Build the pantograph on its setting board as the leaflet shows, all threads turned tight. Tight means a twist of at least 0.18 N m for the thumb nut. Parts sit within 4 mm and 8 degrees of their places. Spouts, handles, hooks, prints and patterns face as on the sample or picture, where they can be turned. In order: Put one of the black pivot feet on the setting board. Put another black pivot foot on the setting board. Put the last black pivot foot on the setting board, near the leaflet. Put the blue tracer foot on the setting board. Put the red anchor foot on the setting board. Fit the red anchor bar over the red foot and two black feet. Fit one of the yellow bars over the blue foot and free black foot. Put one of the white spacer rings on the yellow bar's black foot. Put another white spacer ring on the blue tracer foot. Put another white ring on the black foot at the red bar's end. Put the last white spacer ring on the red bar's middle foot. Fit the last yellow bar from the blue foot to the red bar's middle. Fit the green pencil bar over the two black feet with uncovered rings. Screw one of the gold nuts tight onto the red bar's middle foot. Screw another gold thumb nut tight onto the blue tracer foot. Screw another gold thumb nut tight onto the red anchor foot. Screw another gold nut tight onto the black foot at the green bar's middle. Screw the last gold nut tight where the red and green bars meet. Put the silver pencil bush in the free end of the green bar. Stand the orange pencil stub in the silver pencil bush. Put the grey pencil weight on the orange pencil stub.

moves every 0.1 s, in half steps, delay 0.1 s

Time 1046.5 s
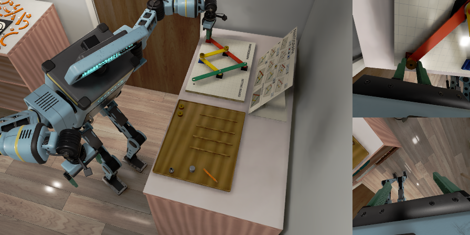C554 R405759375499600501437500422110e328703379 L540803622499600500452499412027e463749619

L500500500500610500500
L500500500500610500500e500506500
L500500500500610500500
L500500500500608500500e500502500
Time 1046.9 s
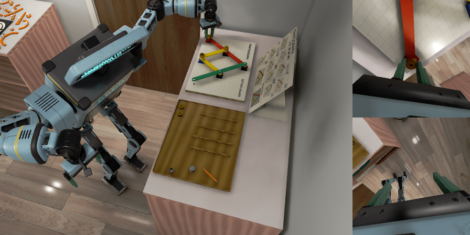C554 R405759375500600501437500422110e328704379 L540803622499600500403499476027e464749618

L500500500500610500500
L500500500500610500500e500502500
L500500500500610500500
L500500500500610500500e500504500
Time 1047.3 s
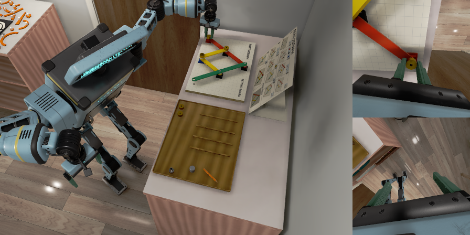C554 R405759375499600501437500422110e328703379 L540803622499600500416499554027e464749618

L500500500500610500500
L500500500500602500500
L500500500500564500500
L500500500500524500500
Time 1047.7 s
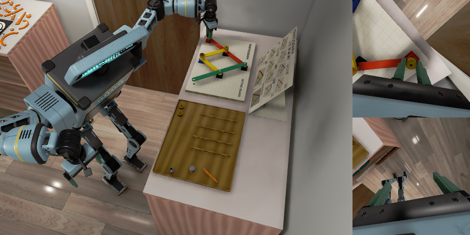C554 R405759375499600501437500422110e328703379 L540803622499600500477500597027e464749618

hold
hold
L500500500500496500510e500506500
L500500500500484500508e500508500
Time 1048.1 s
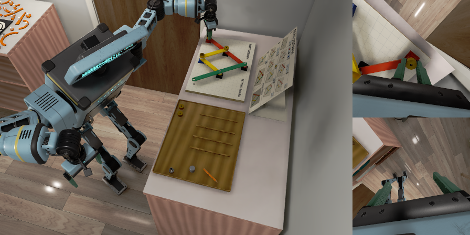C554 R405759375499600501437500422110e328703379 L540803622499600500481500598027e464748618

L500500500500450500500
L500500500500414500500
L500500500500396500500e496504501
L500500500500392500500
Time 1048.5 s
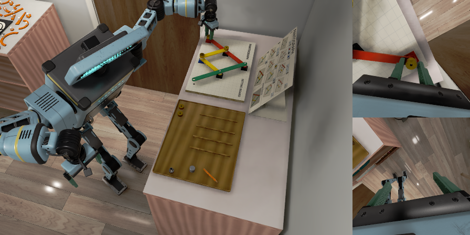C554 R405759375499600501437500422110e328704379 L540803622499600500439499579035e464749618

L500500500500394500500
L500500500500394500500e500498500
L500500500500394500500
L500500500500392500500e500502500
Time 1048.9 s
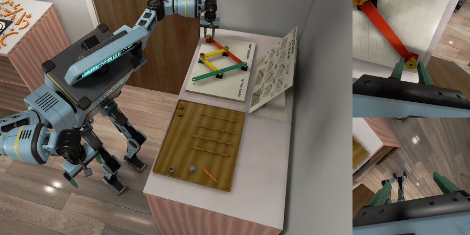C554 R405759375499600501437500422110e328703379 L540803622499600500401499511035e464749618

L500500500500392500500
L500500500500394500500e496504501
L500500500501394498500
L500500500500394500500
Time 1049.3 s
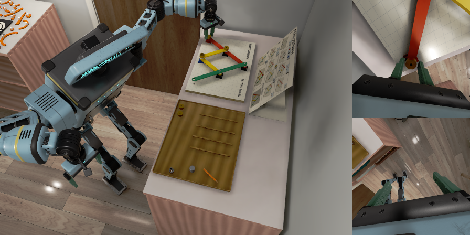C554 R405759375500600501437500422110e328703379 L540803622499600500423499436035e464749618

L500500500500394500500e500502500
L501500498500394500500
L500500500500392500500
L500500500500392500500e500500500
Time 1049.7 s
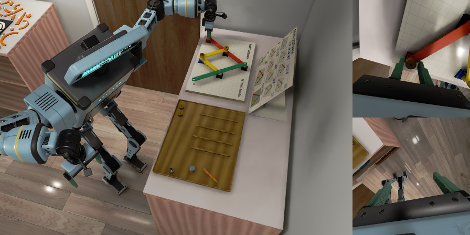C554 R405759375499600501437500422110e328703379 L540803622499600500493500400035e464749619

L500500500500394500500
L500500500500392500500e500502500
L500500500500394500500
L500500500500394500500e500500500
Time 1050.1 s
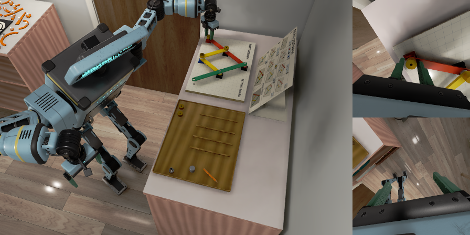C554 R405759375499600501437500422110e328704379 L540803622499600500567501426035e464749618

L500500500500392500500
L500500500500392500500e500498500
L500500500500392500500
L500500500500394500500e500502500
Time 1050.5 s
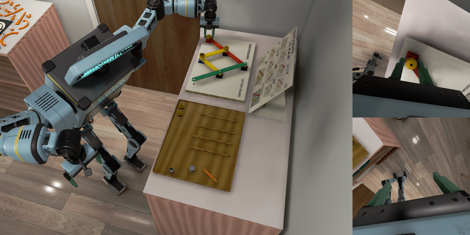C554 R405759375499600501437500422110e328704379 L540803622499600500600501497035e464748618

L500500500500394500500
L500500500500394500500e500500500
L500500500500392500500
L500500500500398500488e500500500
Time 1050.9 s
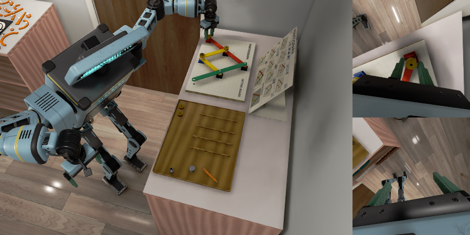C554 R405759375499600501437500422110e328704379 L540803622499600500572500569035e464748618

L500500500500426500500
L500500500500468500500
L500500500500530500500
L500500500500582500500e502508501
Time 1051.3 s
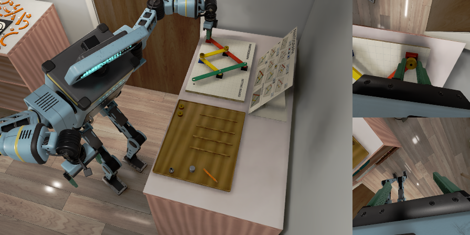C554 R405759375499600501437500422110e328704379 L540803622499600500539500592027e464748618

L500500500500606500500
L500500500500610500500
L500500500500608500500e500502500
L500500500500610500500
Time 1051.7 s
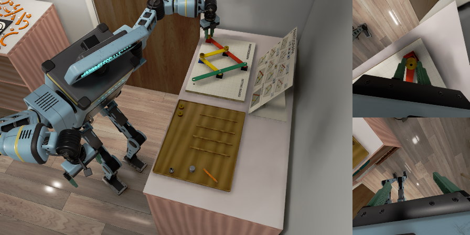C554 R405759375499600501437500422110e328703379 L540803622499600500592500539027e464748619

L500500500500610500500e500502500
L498500499500610500500
L498500499500608500500e502506501
L500500500500610500500
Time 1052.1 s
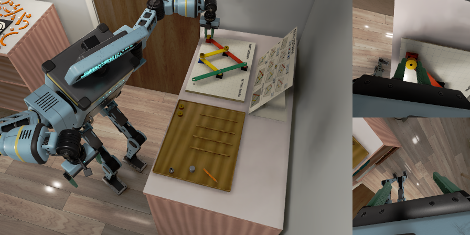C554 R405759375499600501437500422110e328704379 L540803622500600500591500459027e463748619

L500500500500610500500
L500500500500610500500e500504500
L500500500500610500500
L500500500500610500500
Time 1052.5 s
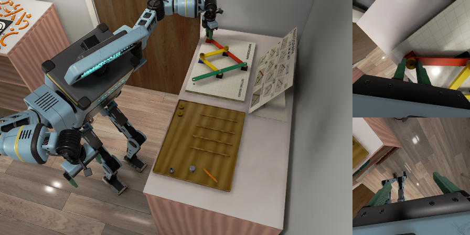C554 R405759375499600501437500422110e328703379 L540803622499600500532500405027e464749619

L498500499500610500500e500502500
L498500499500610500500
L500500500500608500500e500504500
L500500500500608500500
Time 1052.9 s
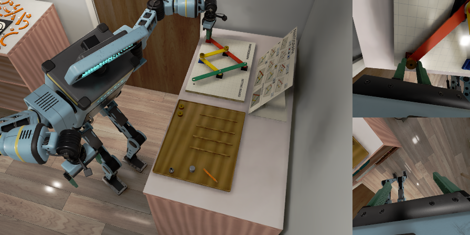C554 R405759375499600501437500422110e328703379 L540803622499600500452499412027e464749619

L500500500500610500500
L500500500500608500500e498500499
L500500500500610500500
L500500500500610500500e500506500
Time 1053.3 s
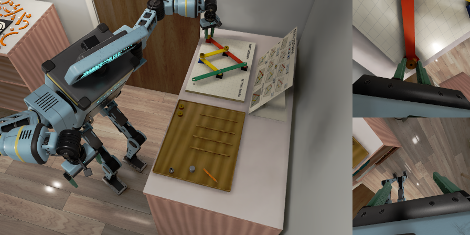C554 R405760375499600501437500422110e328704379 L540803622499600500403499475027e464749618

L500500500500608500500
L500500500500610500500e496506501
L500500500500610500500
L500500500500608500500
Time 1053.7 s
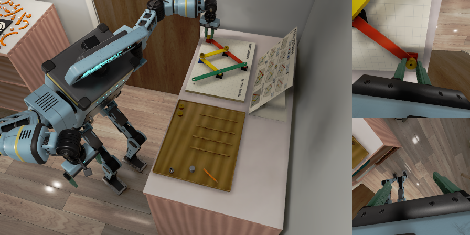C554 R405759375499600501437500422110e328704379 L540803622499600500416499554027e464749618

L500500500500608500500e500502500
L500500500500602500500
L500500500500564500500
L500500500500524500500
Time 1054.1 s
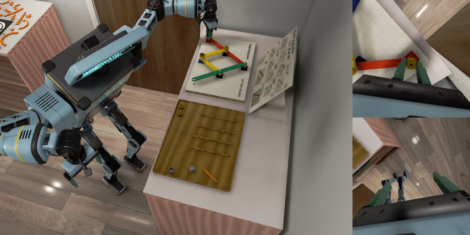C554 R405759375499600501437500422110e328704379 L540803622499600500476500597027e464749618

hold
hold
L500500500500494500510
L500500500500484500508
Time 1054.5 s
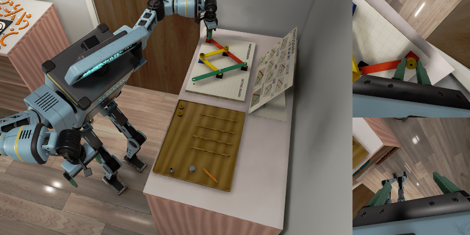C554 R405759375499600501437500422110e328704379 L540803622499600500480500598027e464749618

L500500500500450500500e500504500
L500500500500414500500
L500500500500398500500e500502500
L500500500500394500500
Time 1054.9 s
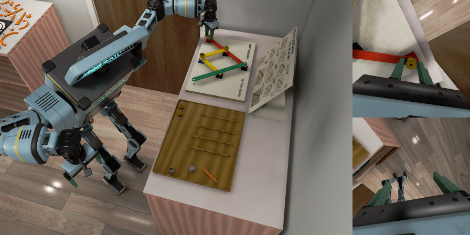C554 R405759375499600501437500422110e328704379 L540803622499600500438499579035e464749618

L500500500498394499500e496498501
L500500500500392500500
L500500500500394500500e500500500
L501500498500394500500
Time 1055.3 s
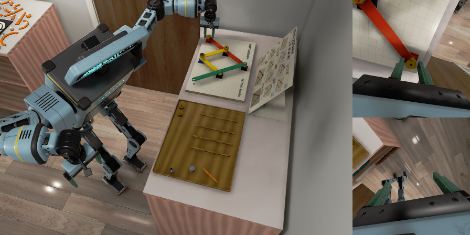C554 R405759375499600501437500422110e328704379 L540803622499600500401499510035e464749618

L500500500500394500500e496504501
L500500500500392500500
L500500500500392500500e500500500
L500500500500392500500
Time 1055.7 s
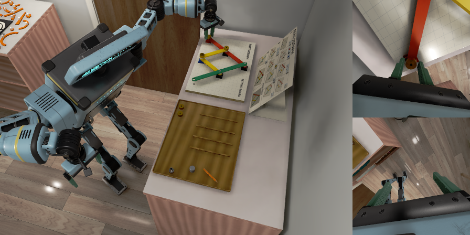C554 R405759375499600501437500422110e328703379 L540803622499600500424499436035e464749618

L500500500500394500500e496504501
L500500500500392500500
L500500500500392500500
L500500500500392500500e500500500
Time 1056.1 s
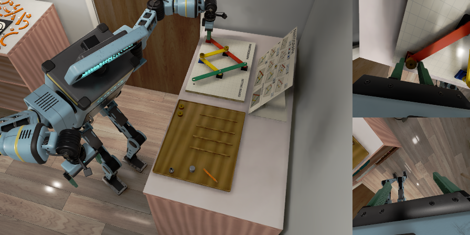C554 R405759375499600501437500422110e328703379 L540803622499600500493500400035e464749618

L500500500500394500500
L500500500500394500500e500500500
L500500500500392500500
L500500500500394500500e500500500
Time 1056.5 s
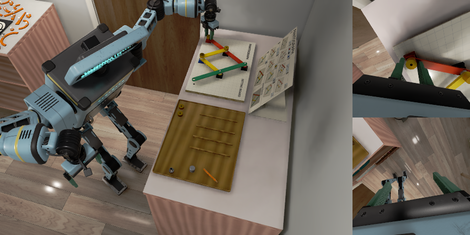C554 R405759375499600501437500422110e328704379 L540803622499600500567500426035e464748618

L500500500500394500500
L500500500500394500500e502504501
L500500500500392500500
L501500498500392500500
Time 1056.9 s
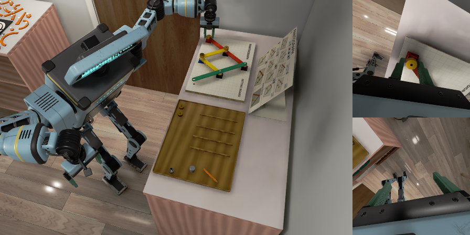C554 R405759375500600500437500422110e328703379 L540803622500600500600500498035e463748619

L498502499500394500500e500498500
L500500500500392500500
L500498500500392500500e500506500
L500498500498398499489
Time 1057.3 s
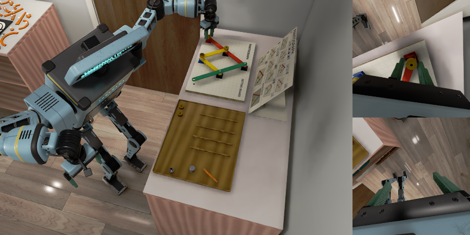C554 R405759375499600501437500422110e328704379 L540803622499600500571500570035e463748618

L500502500498428499500
L500502500499468502500
L500502500500528500500
L500502500500582500495e500504500
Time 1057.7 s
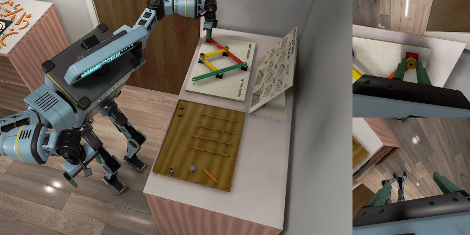C554 R405759375499600501437500422110e328703379 L540803622499600500538500592027e464748618

L500502500502606501500
L500502500502610501500e500504500
L500502500500612500500
L500502500500610500500e500500500
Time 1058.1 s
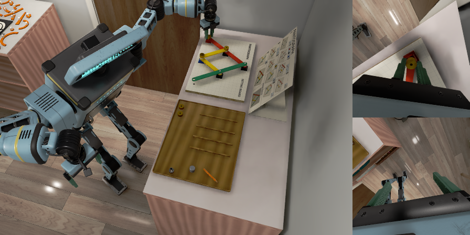C554 R405759375500600501437500422110e328703379 L540803622499600500592501539027e464748618

L500502500500610500500
L500502500500610500500e500502500
L500502500500610500500
L500502500500610500500e500504500
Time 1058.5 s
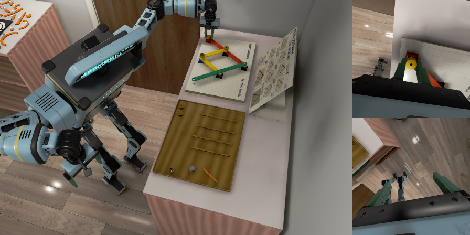C554 R405759375499600501437500422110e328704379 L540803622499600500591501460027e464748618

L500502500500610500500
L500502500501610498500e497502501
L500502500501608498500
L500502500500610500500e502508501
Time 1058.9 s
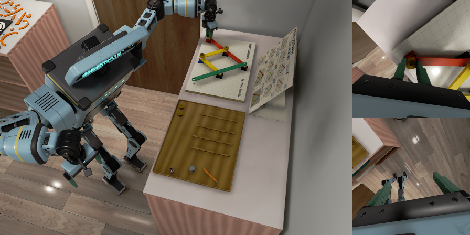C554 R405759375499600501437500422110e328704379 L540803622499600500532500405027e464748618

L500502500500610500500
L500502500500610500500
L500502500500612500500e500502500
L500502500500610500500
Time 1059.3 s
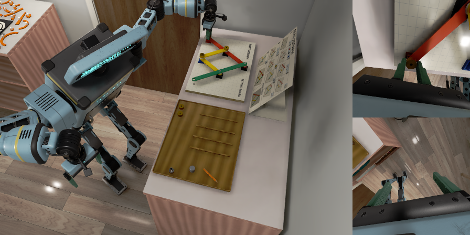C554 R405759375499600501437500422110e328703379 L540803622499600500452500412027e463748619

L501502498500608500500e500502500
L501502498500608500500
L501502498500610500500e500502500
L500502500500610500500
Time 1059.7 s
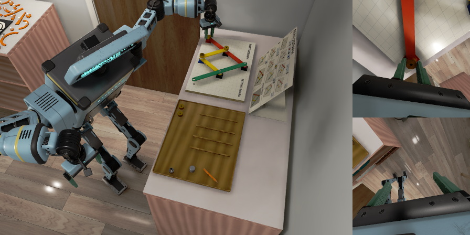C554 R405759375499600501437500422110e328703379 L540803622499600501403500475027e463749619

L500502500499608502500e498502499
L501502498499610502500
L501502498500610500500e500502500
L499502497500610500500
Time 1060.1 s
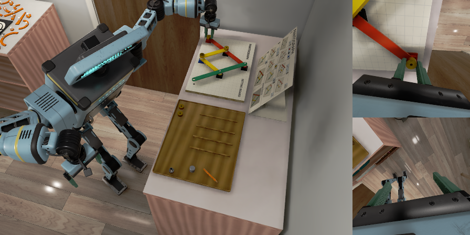C554 R405759375499600501437500422110e328704379 L540803622499600501416499554027e464749618

L498502499499608502500e500504500
L498502499499602502500
L498502499499564502500
L498502499500522500500
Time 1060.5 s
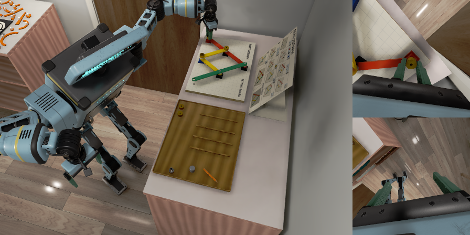C554 R405759375499600501437500422110e328704379 L540803622500600500476500597027e463749619

hold
L498502499499500502500
hold
hold
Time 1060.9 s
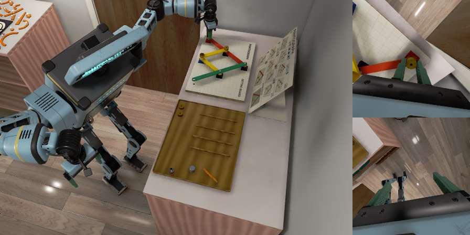C554 R405759375499600501437500422110e328704379 L540803622500600500480500598027e463749619

L498502499500494500510
L498502499499484502508
L500500500499450502500e503504499
L502500501500416500500
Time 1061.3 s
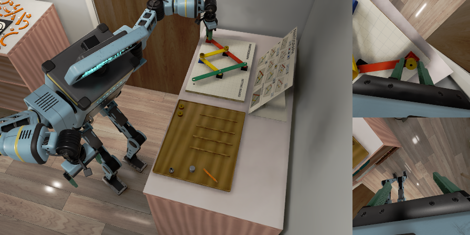C554 R405759375499600501437500422110e328704379 L540803622499600500471500596035e463749619

L500500500500398500500e500500500
L500500500500396500500
L500500500500396500500e500502500
L500500500500394500500
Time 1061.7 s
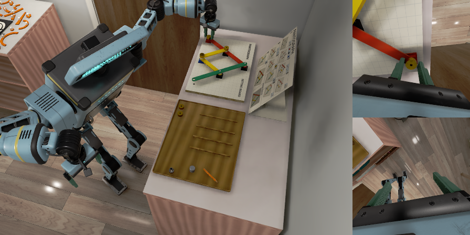C554 R405759375499600501437500422110e328704379 L540803622499600500413499550035e464749618

L500500500500396500500e496504501
L500500500500396500500
L500500500500396500500
L500500500500396500500e500500500
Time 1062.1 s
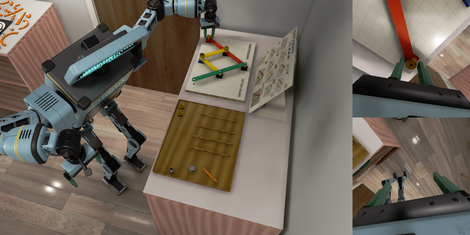C554 R405759375499600501437500422110e328703379 L540803622499600500403499474035e464749618

L500500500501396498500
L500500500501394498500
L500498500500396500500e500500500
L500500500500396500500
